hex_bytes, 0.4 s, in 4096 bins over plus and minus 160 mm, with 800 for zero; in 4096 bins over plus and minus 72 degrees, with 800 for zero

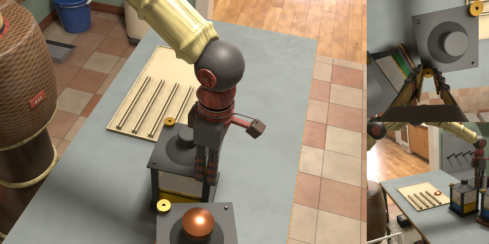R 69 685 515, 1 100 -1, 38 0 92, 24. Base. Camera 881, 2 72 69, 100 -2 0

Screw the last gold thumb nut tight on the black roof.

8068017FF800800800BB0800800800
